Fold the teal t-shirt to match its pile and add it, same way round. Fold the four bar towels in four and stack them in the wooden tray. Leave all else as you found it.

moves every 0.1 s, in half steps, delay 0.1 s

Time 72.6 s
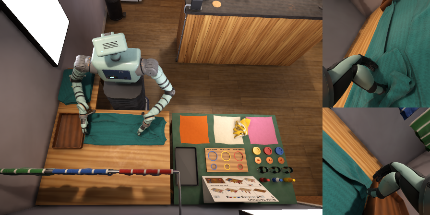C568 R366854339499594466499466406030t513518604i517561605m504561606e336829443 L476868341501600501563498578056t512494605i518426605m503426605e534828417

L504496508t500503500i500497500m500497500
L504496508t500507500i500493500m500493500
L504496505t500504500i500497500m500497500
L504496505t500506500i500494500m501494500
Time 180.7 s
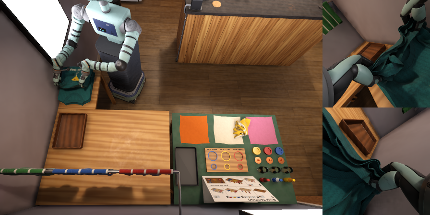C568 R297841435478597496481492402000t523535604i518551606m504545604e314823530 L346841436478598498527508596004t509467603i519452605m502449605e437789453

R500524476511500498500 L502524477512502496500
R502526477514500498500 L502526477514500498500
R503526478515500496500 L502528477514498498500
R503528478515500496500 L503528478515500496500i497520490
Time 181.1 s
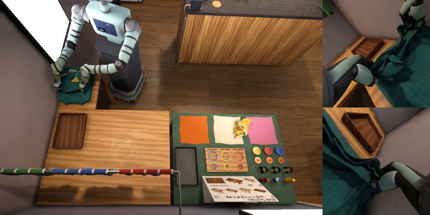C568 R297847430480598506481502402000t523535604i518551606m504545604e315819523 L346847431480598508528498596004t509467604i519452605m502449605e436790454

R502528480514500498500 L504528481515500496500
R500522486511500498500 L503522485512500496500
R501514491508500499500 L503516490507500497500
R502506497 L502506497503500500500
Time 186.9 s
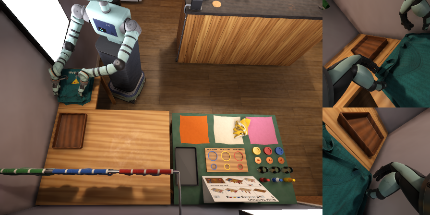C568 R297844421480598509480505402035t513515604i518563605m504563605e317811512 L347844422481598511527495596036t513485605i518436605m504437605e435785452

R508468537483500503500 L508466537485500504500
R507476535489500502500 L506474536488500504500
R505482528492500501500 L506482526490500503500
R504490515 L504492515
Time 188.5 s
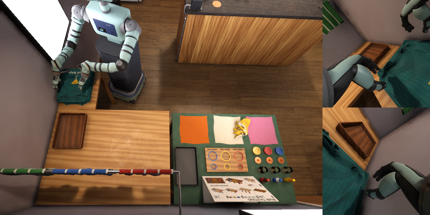C568 R299837429478597496481491402035t513515604i518563605m504563605e315820524 L348837430478597498527508596036t513485605i518436605m504437605e439785450

R509510494503496500500t501510499i500493499m500496499 L496510495501502498500t501490498i500506499m500503499
R513522489507494497500t500504500i500495500m500495500 L492520487503502495500t500495500i500505500m500505500
R516530484508492496500t500503500i500496500m500495500 L487532481506504492500t500496500i500504500m500505500
R517536483508488496500t499502500i500496500m500495500 L485538480507504490500t499498500i500503500m500504500
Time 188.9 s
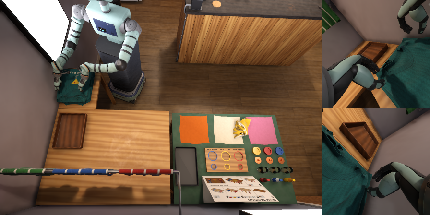C568 R300841427479598498484495401025t513521604i518558605m504559605e316819522 L347841428480598500529505595025t513478604i517441605m504440605e437785451

R516540484508488496500t499503500i500495500m500495500 L487540484506504492500t500497500i500504500m500505500
R511542488505490496500i500496500m500495500 L492540487505504493500t500497500i500504500m500505500e470508518
R507540490504494498500t500503500i500496500m500495500 L497540490503502495500t500497500i500504500m500505500e473510518
R503542492503496500500t500503500i500497500 L499542494t500497500i500504500m500504500
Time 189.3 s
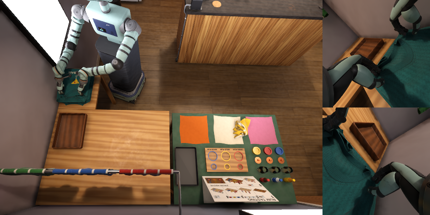C568 R303851424482598502492501400017t512523604i518553605m504553605e317817519 L344850424487599506532499595017t513475604i517446605m504446605e430787455

R503544495501498498500t500503500 L501546496t500496500i500504500m500503500
R502538497t500503500 L501540496500500500500t500494498i500504499m500502499
R501530498t500501500i500499500m500499500 L501530498t502482494i500511496m500506498
R502520501t501512496i500492497m500495498 L503522502t503473488i499516493m500508497
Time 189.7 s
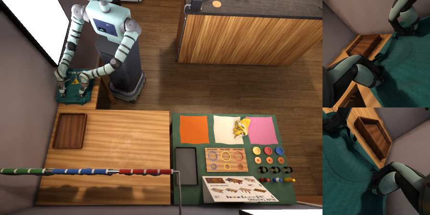C568 R303859422483598503493501400011t512526604i517549605m504550605e318816517 L343859423487599506532498595009t513472604i518451604m504451604e426792459

Rt503523491i499486494m500492496 L502520501t502476489
Rt504524490i499485494m500492497 Lt502483492i499511496
R497516500t503514494i500489496 Lt502485493i500510496m500503500
Rt503509497i501491497m500498500 Lt501488495i501508497m500501500
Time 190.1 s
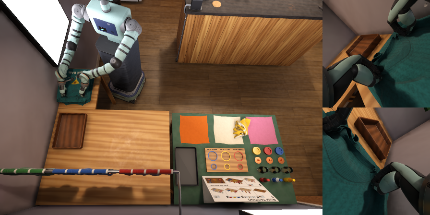C568 R304860422483599502493501400000t512538600i516543603m504542602e319816517 L343859423487599506533499595000t513465602i516453603m504456602e425792460

Rt502505498i501494498m500499500 L503518500501500498500t501492497i501506498m500500501
Rt502502500i500496499m500500501 Lt500496499i500504500m500499502
Rt501499501i500498500m500501501 L503518500t500498500i500502500m500498502
Rt501499501m500502501 Lt500499500i500501500m500497502
R497516500t501496501i500503501m500505501 L502520497t499502501i500497501m500494503
R500516497t501490503i500509502m500510502 L501520496t499509502i500492502m500489503
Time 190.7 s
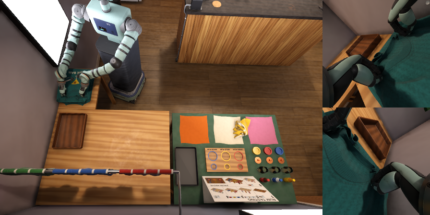C568 R304860422483598502493500400000t512536602i517543603m504543603e319816516 L343859423487599506533499594000t514466603i517454604m504457602e425792460

R498516496t501488503i500512503m500512502 L500518493t499510502i500490502m500488503
R497516493t501487503i501514503m500511502 L499518492t499512502i501489502m499487503
R497514493t501482503i501519503m500513502 L499518492t498516502i501484503m499484504
R497514493t501482503i501520504 L498520489t498516502i501484503m499485504
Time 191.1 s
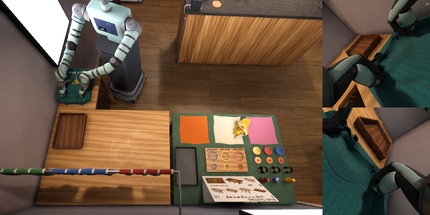C568 R304860421483598502493501400001t512534602i517544602m504550604e319815515 L343859422487599506533499594004t514469603i517453603m504452602e424792460

R496516492t502477502i501524503m500514501 L498520489t498520502i501481503m500481504
R497516490t502478502i501523503m500511502 L499520492t498519502i501481502m500482504
Rt502475501i501527502m500513501 L499520492t498522501i501478501m500479503
R497518490t502478501i502525501 L497520490t498520501
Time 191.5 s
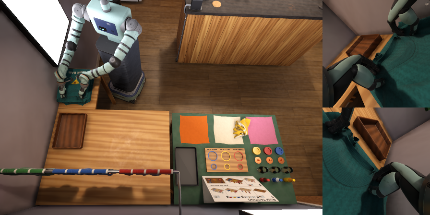C568 R303860420483598502493501400023t513523603i517554604m504562605e319813514 L343859421487599506533499594021t513477603i518444605m504442604e423792461

R497518490t502477499i502527499m500509500 L497520490t498523500i500481500m499481502
R497518493t502477499i502527499m500507500 L499520492t498523499i500483499m499481501
R496518495t502478499i501520498 L499520492t498524498i500484498m499480501
R495516497t502488500i500505500m500503500 L500520493t499525498i500485498m499478501
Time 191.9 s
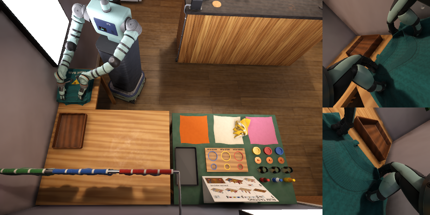C568 R304860418483598502493501400055t512509604i519579604m504573605e320812512 L342859420487599506533499594042t513486604i518429605m504435604e422792462

R496516499t502509501i499484502m500495500 L499520494i500491499m499477501
R496516499t502525498i498472501m500490499 L498520496t498522497i500500501m499473500
R494516498t503532495i499471499m500488499 L498520496t498515499i500506502m499486503
R493516495t503527496i499483498m500494499 L498520496t498515498i500505501m500486502
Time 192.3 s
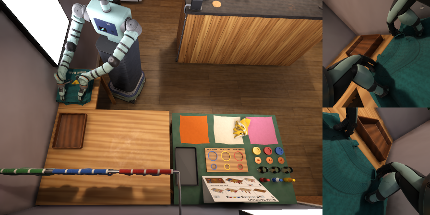C568 R304860417483598504493502400051t511507604i518572605m504569605e320810510 L342859418487599506533498595061t514497604i518415604m504431603e420792463

R494516491t502510499i500501500m500503500 L496520492t499505500i500504501m500490503
R496516488t502493501i500511501m500507501 L496520492t499501500i500501500m500490502
R496516488t502483501i500519501m500513501 L496520492t500498500
R494516491t503493501i500507501m500502501 L497520490t499500500i500497500m500483502
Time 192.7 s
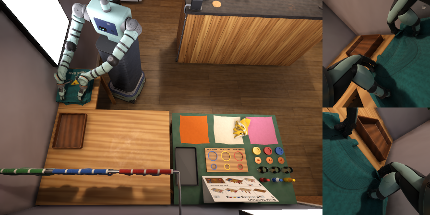C568 R304860417483598503493502400037t510515604i517563605m503567604e321809509 L342859417488599506532498595063t513503604i518421605m503433603e419792464

R495516494t504489500i500508499m500505500 L497518490i500496500m500480502
R493516495t505491500i501503499m500502500 L497518490t499498501m500475503
R493516493t506485499i501510499m500509500 L497518490t499501501i500494500m500469501
R495516494t506489500i501505500m500504501 L496518488t499498501i500497500m500468501
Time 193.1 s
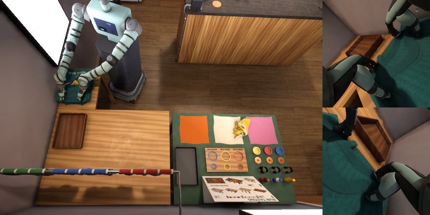C568 R303860415483598503493502400053t510509604i518574605m503574605e321808507 L341860416488599506533498595067t513505604i518419605m504434603e417792465

R495516494t506484499i500509500m500507500 Lt499501500i499494499m500461498
R495516494t507486499i500505500m500502500 L499520492t499499501i500499500m500461497
R496516495t507481497i500507500m500506500 L498520489t500503499i500496499m500456493
R496516495t507479494i500505499m500509500 Lt500504499m499457491
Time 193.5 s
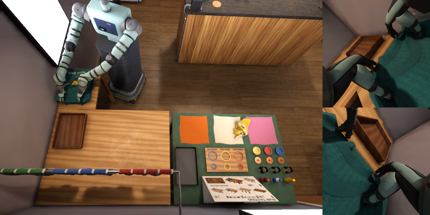C568 R303860413483598503493502400070t512500604i518584605m503581605e322805505 L341859415488599505533499595074t512507604i518412605m504428605e416791466

Rt507481493 Lm499483494
Rt506485493 Lm500513504
Rt505492495 Lm500519507
Rt505498499 Lt498494502m500516505
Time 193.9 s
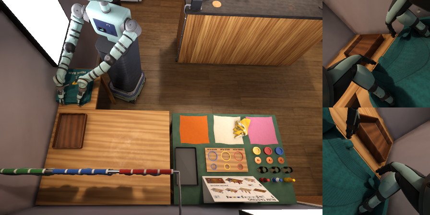C568 R303861412483598504493503400080t514481599i518586605m503589606e322805504 L340861413488599509533496594081t514515602i518411604m503394600e414791467

Rt504503502i500504499 Lm500509502
Rt503506503 Lt498494502
Rt503507503
Rt502509504 Lt498494501
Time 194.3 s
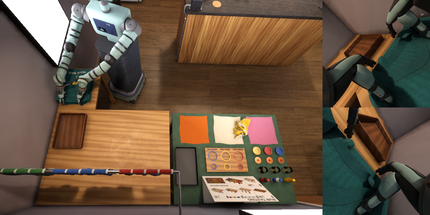C568 R303861413483598504493503400080t517479598i518588605m503590606e322805505 L340861414488599508533496594081t513513602i518411604m504410605e414791467

Rt502511504 Lt498494501
R502500501t501512505 L502508501
R502484501t500514505 L502490501t498494502
R502466501t500514504 L503470500t498494502
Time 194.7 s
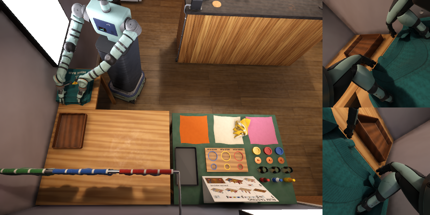C568 R303861413483598504493503400080t517483601i518589604m503590606e322806505 L340860414488599508533496594081t513511603i518410604m504410605e414791467

R504442505494502501500t500512503 L508446503494500501500t499494501
R507426517493502500500t498503501 L514428512492500501500t500498500e549466451
R512426535491504499500t496495499 L522424531490502500500t501503499
R516432550490506500500t496493499e483534544 L531432546490502500500t501505499
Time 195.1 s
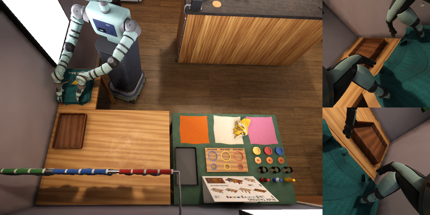C568 R303850414483599501492500400080t517497605i518589604m503590606e319810510 L341851414488599504533500595081t511505604i518410604m504410605e423787458

R515438562490506500500 L537438558488502499500
R516446570490506497500 L540444565488504499500
R517452573490506497500 L542450572490504497500t501501500
R517456576491506499500 L543454574490502497500e533482484
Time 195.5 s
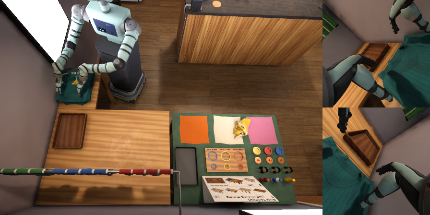C568 R307836428484598492487490401080t513490603i518589604m503590605e316821525 L349836428488599494535510593081t512510603i518410604m504410605e439781449

R517458573491506499500 L542458572491502499500e525480489
R516462570491506499500 L540462568492504497500
R516464570494504498500 L539464569495504497500
R515468569495504497500 L539466569495504497500
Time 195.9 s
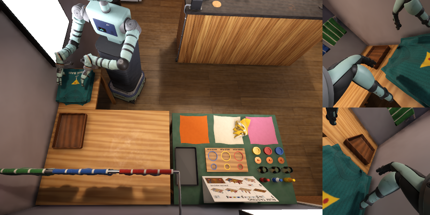C568 R309828442484598486483484403080t513490603i518589604m503590605e317826534 L357828441488599488537516592081t513510603i518410604m504410605e443778448

R516470570494504498500 L539468569495504497500
R518470572494504498500 L541470571496504495500e498482496
R517474573494504498500 L542472576495504497500e490478497
R516478570496504499500t500499500 L540476572495504497500
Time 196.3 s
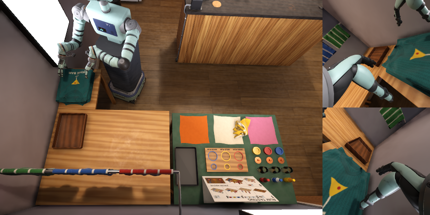C568 R313821459485597481480478405080t513490603i518589604m503590605e321833545 L367821458490598484540519590081t513510603i518410604m504410605e444774447

R513484558497502498500 L532482559495504497500
R510490541498502499500 L524490542
R505494521 L512494521500502497500
L504496508
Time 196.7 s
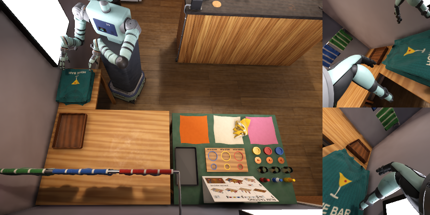C568 R315818470486596478478475406080t513489603i518589604m503590605e323835551 L373818468490598481542521588081t513510603i518410604m504410605e442771447

hold
hold
R503498502
hold
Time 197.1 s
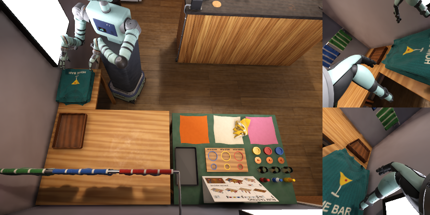C568 R315818470486597479478476405080t513489603i518589604m503590605e323835551 L373818469491598482543521588081t513510603i518410604m504410605e441771447

hold
B500502502
B501503505
B501504507
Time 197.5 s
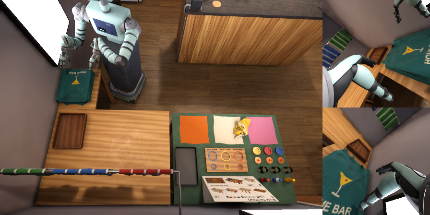C568 R316818470486597479478476405080t513489603i518589604m503590605e323835551 L373818469491598481543521588081t513510603i518410604m504410605e441771447

B501506508
B501508510
B501508512
B502508513
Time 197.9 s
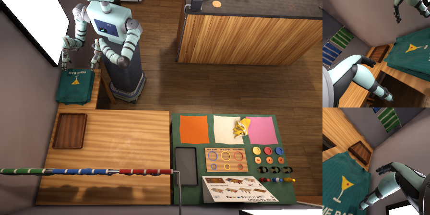C568 R320818466486597478481476405080t513489603i518589604m503590605e326835547 L377818467492598481541521589081t513510603i518410604m504410605e446771446

B502509513
B502510514
B502510514
B502510514
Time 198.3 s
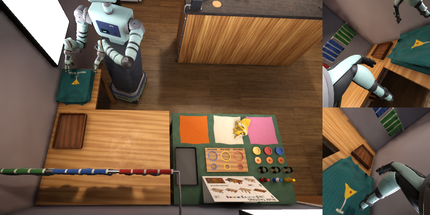C568 R327818461487597478485476404080t513489603i518589604m503590605e329835542 L384818463492598481537521591081t513510603i518410604m504410605e454771446

B501510514
B501509513
B501508512
B502507510
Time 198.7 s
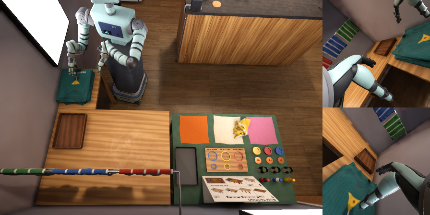C568 R336818455488597477489476404080t513489603i518589604m503590605e335835535 L393818460493598481533521592081t513510603i518410604m504410605e464771446

B501506509
B501505507
B501503505
B500502502
